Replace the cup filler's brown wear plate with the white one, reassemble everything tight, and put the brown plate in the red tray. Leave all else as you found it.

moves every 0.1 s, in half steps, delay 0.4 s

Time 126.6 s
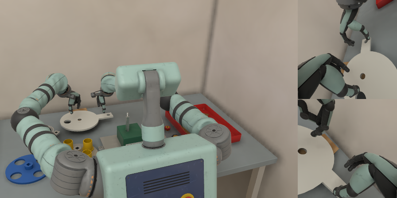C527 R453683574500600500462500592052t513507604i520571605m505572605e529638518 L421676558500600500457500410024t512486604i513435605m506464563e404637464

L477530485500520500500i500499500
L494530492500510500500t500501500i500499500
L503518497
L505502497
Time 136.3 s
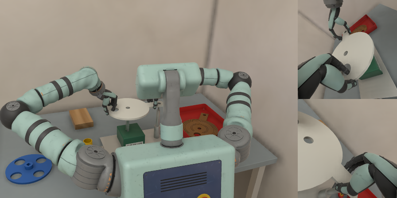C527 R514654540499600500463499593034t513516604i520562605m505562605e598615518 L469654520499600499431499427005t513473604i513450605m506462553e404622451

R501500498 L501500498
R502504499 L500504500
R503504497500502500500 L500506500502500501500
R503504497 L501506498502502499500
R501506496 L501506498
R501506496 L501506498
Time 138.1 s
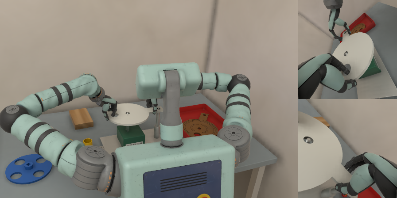C527 R514661541499600500463500593034t513516604i520562605m505562605e598619519 L469661520500600500430500428005t513473604i513450605m506462553e403626451

R501504496 L501504498
hold
hold
hold
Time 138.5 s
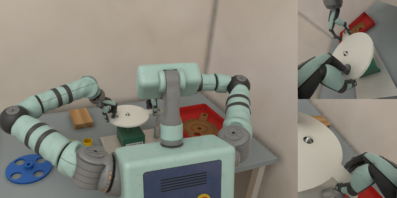C527 R514664541499600500463499593034t513516604i520562605m505562605e598620520 L469664520500600500430500428005t513473604i513450605m506462553e402627451

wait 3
R501494496
hold
L501496498t507475489i504521491
hold
R501498498
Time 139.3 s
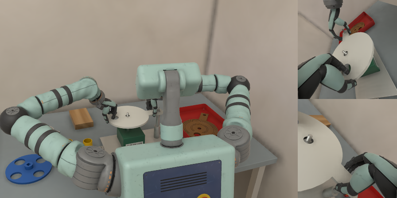C527 R514664540499600500463500593034t513516604i520562605m505562605e598620520 L469664520500600500430500428005t513473604i513450605m506462553e402627451

R501510498 L501510498
R501526498 L502526499
R502536499 L502534499
R503540497 L501538498499498502500
R501540496502500501500 L501540496
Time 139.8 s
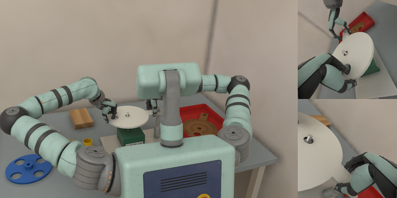C527 R514665540499600500463499593034t513516604i520562605m505562605e598620520 L469665520500600500430500428005t513473604i513450605m506462553e402627451

R501540498 L503538497
R501536498 L501536498
R502532499 L501532498
R502520499 L501518498
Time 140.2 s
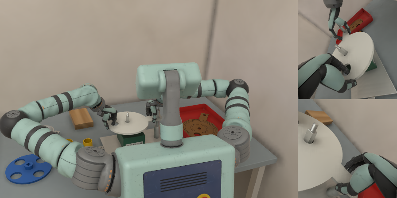C527 R514673540499600500463499593034t513516604i520562605m505562605e598624521 L469673520499600500431500428005t513473604i513449605m506462553e402631451

L501504498
hold
hold
R501498498t501516497i500491498m500492498 L501498498t504485495i502514495
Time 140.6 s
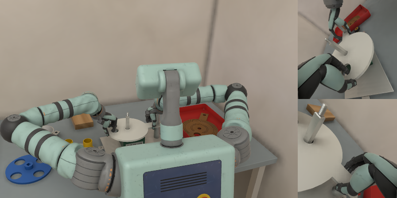C527 R514682541499600501463499593034t512516604i520562605m505562605e598630522 L469682520499600500431500428005t513473604i513449605m506462553e401635452

Rt500503500i500498500m500499500 Lt500497499i500503499
Rt500499500i500501500m500501500 Lt500501500i500499500
Rt500499500i499502500m500502500 Lt500501500i500499500
Rt500499500i500502500m500502500 Lt501502500i500498500
R501494496t500498500i500503500m500502500 L501492498t501502500i500498500
R503472497t500493500i500507500m500507500 L502474499t501507500i500492500m500501502e502480501
R502446499500498500500i500507500m500507500 L501454496t500503500i500496500m500501504e502474499
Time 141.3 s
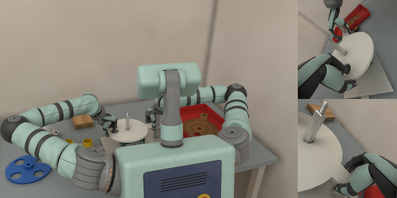C527 R514682541499600501463499593037t513514605i520563605m505563605e598630522 L469682520499600500431500428007t512474604i513448606m506462553e401636452

R505422497500492500500i500504500m500505500 L490450491499490496500t500507500i500493500m500500505
R511408497500484500500t500498500 L476460484499480491500t500502500i500498500m500500505
R525402499500480500500 L463476478495474488500t500504500i500496499m499500505
R544406501500478500500t500501500 L455486476494470486500t500502500i500498499
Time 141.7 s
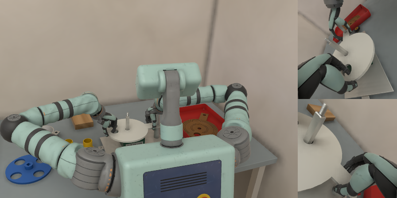C527 R514680541499600501463499593043t513511605i520567605m505567605e598629522 L469680520499600500431499428011t513477604i513445606m506462553e402634451

R569436500500478500500t500501500 L451492475496468486500t500503500i500497500m500501503
R589474502500478500500 L452498473496468486500m500500501
R589522502498478499500 L452502473494468486500m500501501
R577562501499478498500 L452502473494468486500t500502500i500499500m500500501
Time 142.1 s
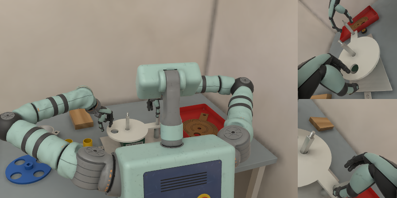C527 R517662541499600501454499589052t513506605i520571605m505572605e603620518 L464672517505600499441502420019t513482604i513439605m506463559e399629445

R558586501501478498500 L452506473496468486500
R540596500500478500500t500501500 L452510473496468486500
R525598499498478499500 L452514473494470486500
R515594498499480498500 L454518473494470486500i500499500
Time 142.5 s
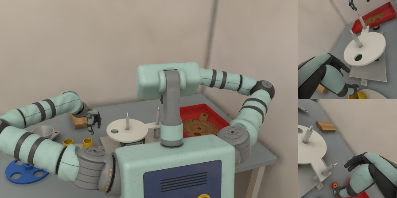C527 R536658541499600500438499578052t513507605i520571605m505572605e625623507 L453672511518598498465504406022t513485604i513436605m505463562e394627427

R507576498501486498500 L461524478495470488500
R502554499500492500500 L468530482495472488500
R501526498 L481534488497480491500
L494532494497490495500
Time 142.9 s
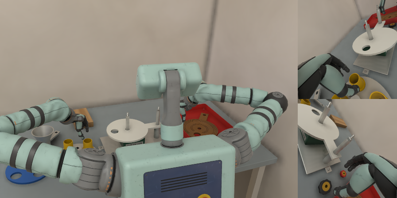C527 R543676541499600500427499568051t513508605i520571605m505572605e632630503 L444674506528596500486504401024t513486604i513436605m505463562e394625418

L501518498
hold
hold
hold
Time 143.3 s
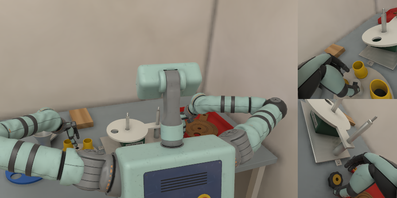C527 R544689541500600500422500563051t513508605i520571605m505572605e632636504 L437681503537593503506501400024t513486604i513435605m505463563e394624411

L501512498
L501526498
L501530498502502501500
L501524498
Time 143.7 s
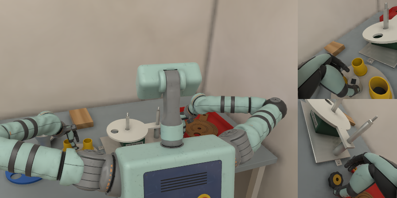C527 R544689541500600500422500563051t513508605i520571605m505572605e632636504 L437684503537593503508500400024t513486604i513435605m505463563e394625411

L501516498
L501510498
hold
hold
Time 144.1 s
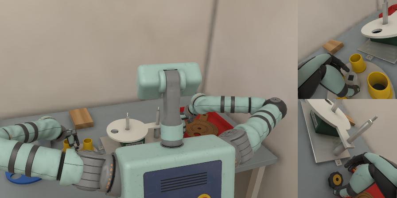C527 R544689541500600500422500563051t513508605i520571605m505572605e632636504 L437690503537593503507501400024t513486604i513435605m505463563e394627413

Lt500497500i500502500
Lt500495500i500505500
hold
Lt500496500i500505500
Lt500497500i499500500
Lt500497500i500499500
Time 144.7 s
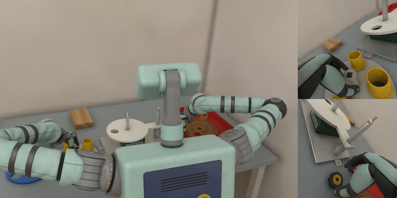C527 R544689541500600500422500563051t513508605i520571605m505572605e632635504 L437692503537593503507501400024t513486604i513435605m505463563e393628413

Lt500501500i500501500
Lt501485497i502518496m500500499
Lt503470488i505533487m500500497
Lt505460479i507541477
Li507539478m500500497
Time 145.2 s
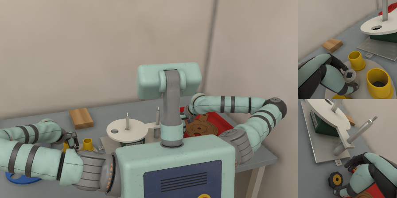C527 R544689541500600500422500563051t513508605i520571605m505572605e632635504 L437692503537593503507501400018t513481604i513438605m505463563e393628413

L501496498t506460478i508540477m500500497
L501492498
L500490500t506461479i507541477m500500497
L502486501
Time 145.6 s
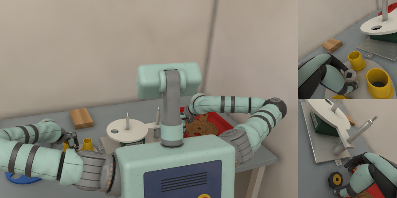C527 R544689541500600500422500563051t513508605i520571605m505572605e632635504 L437692503537593503507501400013t512478604i513441605m505463560e393628413

L502474499
L503466497m500500498
L503476497
L501486498
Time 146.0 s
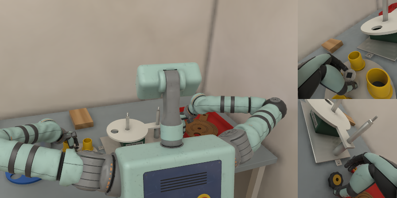C527 R544689541500600500422500563051t513508605i520571605m505572605e632635504 L437691503537593503507501400013t512478604i513441605m505463556e393628413

Lm500499498
L501492498
hold
hold
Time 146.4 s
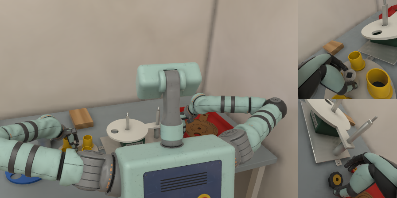C527 R544689541500600500422500563051t513508605i520571605m505572605e632635503 L437687503537593503507501400013t512478604i513441605m505463554e394627412

hold
L502472501500506500500
L508446502500510500500
L520422508500514500500
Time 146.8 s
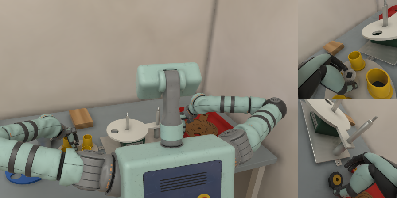C527 R544689541500600500422500563051t513508605i520571605m505572605e632635504 L437687503537593503507501400014t512478604i513441605m505462553e394626412

L533410514500518500500
R502498499 L545408522500520500500
L552414528500518500500e503494557
L560420531500518500500e506494569
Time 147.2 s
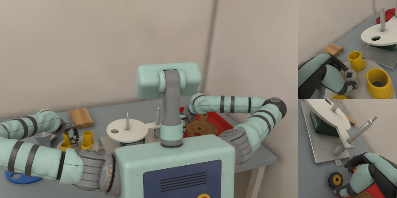C527 R544689541500600500422500563051t513508605i520571605m505572605e632635503 L438680503537593501502500400014t512478604i513441605m505462553e394625412

L567426533500520500500e509494574
L570432536502520499500
L572438537502518499500
L576444538500518500500
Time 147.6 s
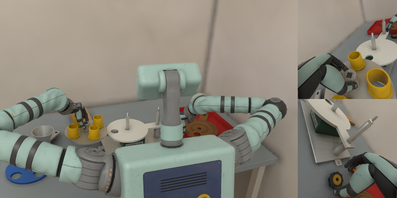C527 R544689541500600500422500563051t513508605i520571605m505572605e632636504 L448662509537593495487500401014t512478604i513441605m505462553e394624420

L579450541500520500500
L583458542502520499500
L583470542502518499500
L574494537502516501500
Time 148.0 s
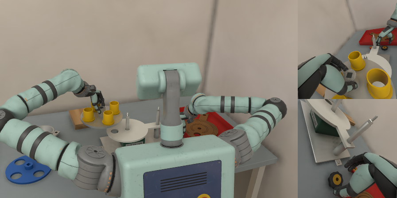C527 R544689541500600500422500563051t513508605i520571605m505572605e632636503 L465647518535593489471500404014t512478604i513441605m505462553e400621442

L562518529502514499500t507460478
L535530517501510498500
L510532503
L497518497
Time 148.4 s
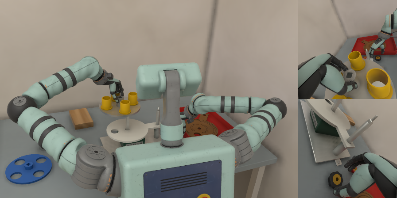C527 R544689542500600500422500563051t513508605i520571605m505572605e632636503 L481642526534593484459500409014t512478604i513441605m505462553e408620456

L495502496502500499500
hold
hold
hold
